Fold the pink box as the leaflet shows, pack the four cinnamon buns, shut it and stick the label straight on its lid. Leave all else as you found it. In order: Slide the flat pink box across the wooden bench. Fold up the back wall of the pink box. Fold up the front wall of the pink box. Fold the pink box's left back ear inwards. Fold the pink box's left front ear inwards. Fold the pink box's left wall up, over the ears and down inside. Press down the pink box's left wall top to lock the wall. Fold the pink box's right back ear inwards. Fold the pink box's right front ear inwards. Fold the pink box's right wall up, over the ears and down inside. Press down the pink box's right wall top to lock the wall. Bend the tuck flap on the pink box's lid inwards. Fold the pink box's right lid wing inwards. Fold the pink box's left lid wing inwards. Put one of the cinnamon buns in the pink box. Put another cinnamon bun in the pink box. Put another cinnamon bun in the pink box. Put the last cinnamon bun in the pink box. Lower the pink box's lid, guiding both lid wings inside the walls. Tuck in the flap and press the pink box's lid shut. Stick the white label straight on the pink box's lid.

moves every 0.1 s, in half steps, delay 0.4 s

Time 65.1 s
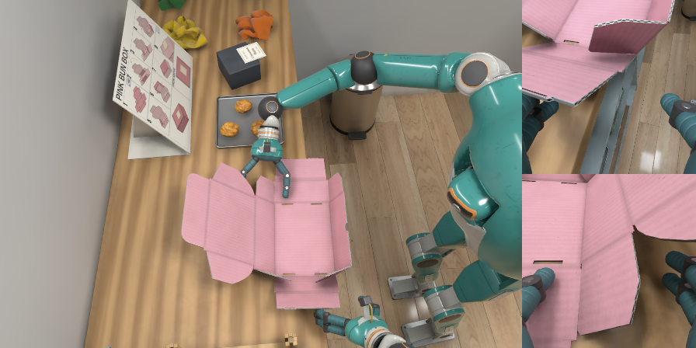C557 R486773409488547413401487507105t500438645i512561646m488560647e563737487 L531765325465566566594523526100t500559646i512442647m488443646e614715247

R508518497503492508500t500528500i500479501m500479501
R508518497504492509500t500529499i500480500m500480500
R506518498504492509500t500534495i500477497m500477497
R506516498502492511500i500483497m500483497
R507514500501492509500t500483500i500513499m500513499
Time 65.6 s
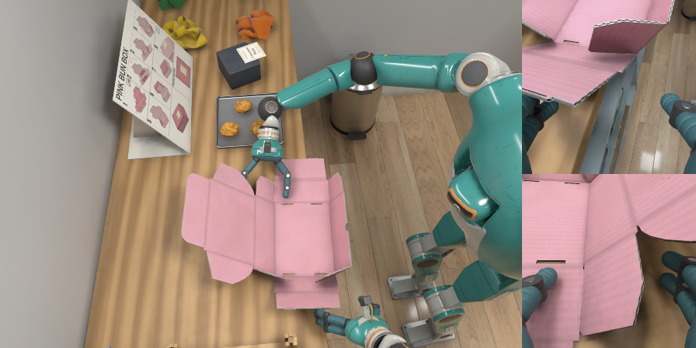C557 R487773408490547412401487504096t500442646i512555647m488556648e562737486 L531765325465566566594523526100t500559646i512442647m488443646e614715247

R507510500503492508500t500479502i500512501m500512500
R512512500502490506500t500471502i500515501m500514500
R518516498503488505500t500482501i500500501m500499500
R518518498503488505500t500481501i500499500m500499500
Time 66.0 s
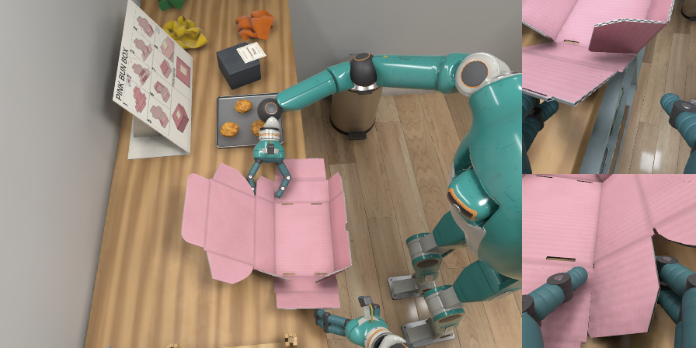C557 R490774408495547412401484497038t500474643i512529646m488529646e562738486 L531765325465566566594523526100t500559646i512442647m488443646e614715247

R516520499503490505500t500494502i500495500m500495501
R516522499503490505500t500501501i500499499m500498500
R516522499503490505500t500510499i500492499m500491499
R512522497502492503500t500517497i500485498m500485498
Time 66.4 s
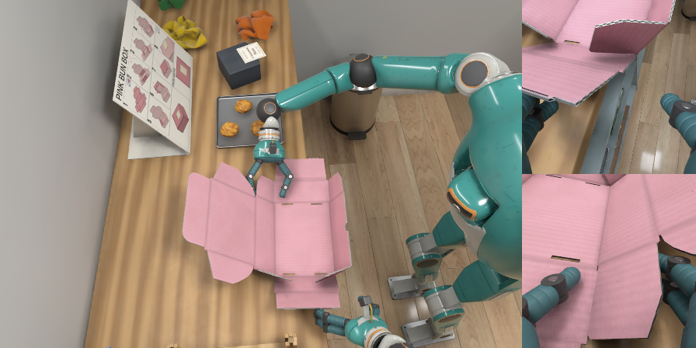C557 R491773407498546411402480491062t500463644i512543647m488542646e562738485 L530765325465566566594523526100t500559646i512442647m488443646e614715247

R506520498502494503500t500512498i500486498m500488498
Rt500509499i500488499m500491499
Rt500503501
Rt500500502i500495500m500498501
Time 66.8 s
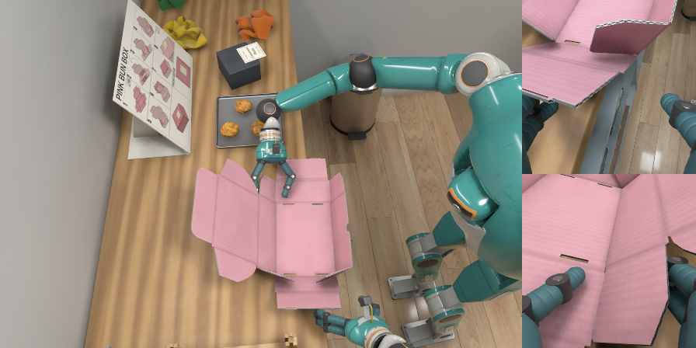C557 R494773407503547412404477485051t500470644i512540646m488537646e562738485 L531765325465566566594523526100t500559646i512442647m488443646e614715247

Rt500499502i500497500m500500501
hold
R500516500502498506500t500498502i500498500
R502518499503496512500m500501500
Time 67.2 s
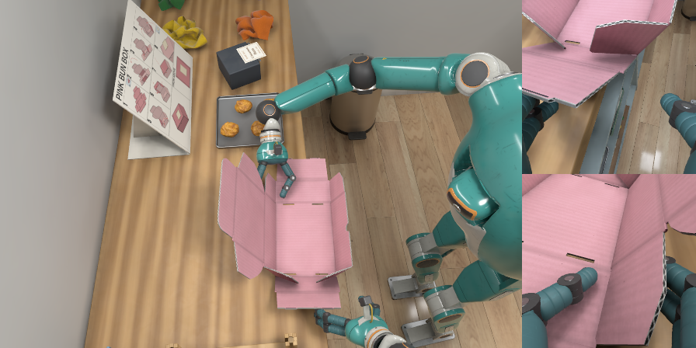C557 R495774407506547412404477482029t500481642i512528646m488524645e561738484 L531765325465566566594523526100t500559646i512442647m488443646e614715247

R503518498506490517500t500497502i500499500
R504518500506486524500t500496502m500501501
R504518500507482529500m500501501
R507520500506482532500
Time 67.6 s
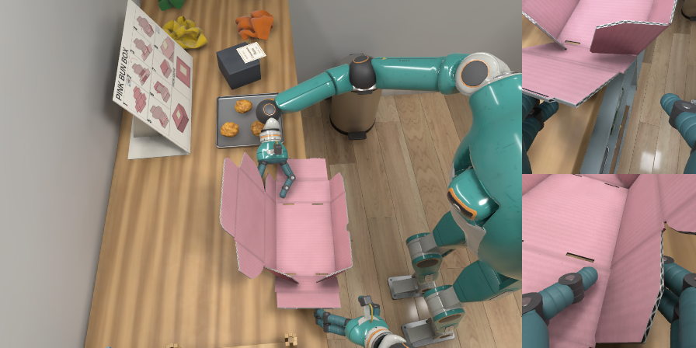C557 R495774407505546412405476481029t500481643i512528646m488525646e561738484 L531765325465566566594523526100t500559646i512442647m488443646e614715247

R508522502503482531500t500494502m500501500
R508522505502482532500i500498500
R506522506501484528500t500492503
R503524505501486521500i500497500
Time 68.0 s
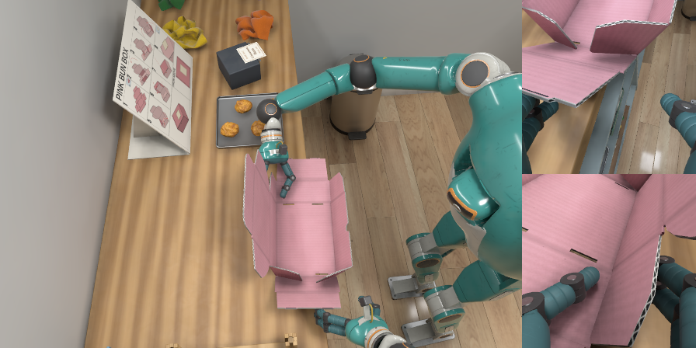C557 R496773406506549413412462472028t500483643i512529646m488526646e562738484 L531765325465566566594523526100t500559646i512442647m488443646e614715247

R505522504501490513500
hold
R504522502
hold
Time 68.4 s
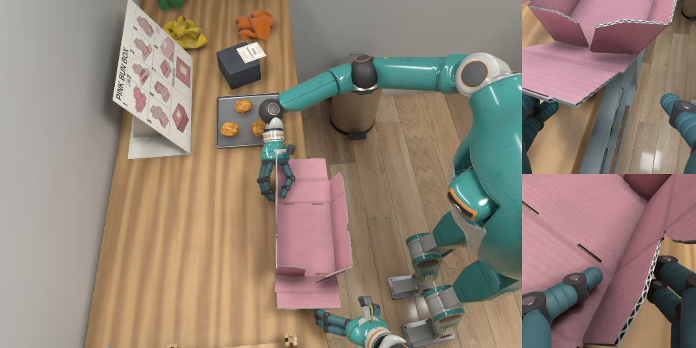C557 R497773406506550414425445463026t500486641i512533647m488527647e563739485 L531765325465566566594523526100t500559646i512442647m488443646e614715247

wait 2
R503524501503498501500
R501526502505500497500
R500528500505500497500
hold
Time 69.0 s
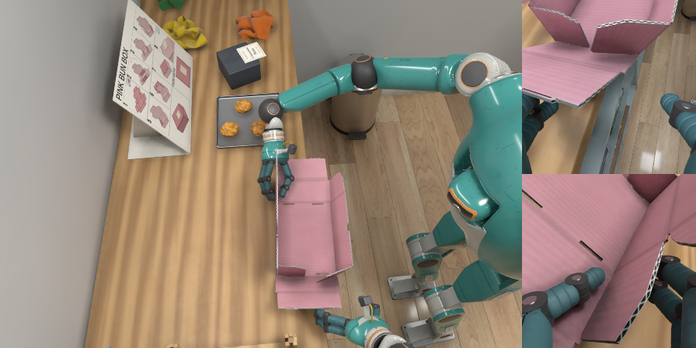C557 R497774407506550414429441461026t500488641i512535647m488527647e563740485 L531765325465566566594523526100t500559646i512442647m488443646e614715247

R500526500503498501500
hold
hold
R500528500504500500500
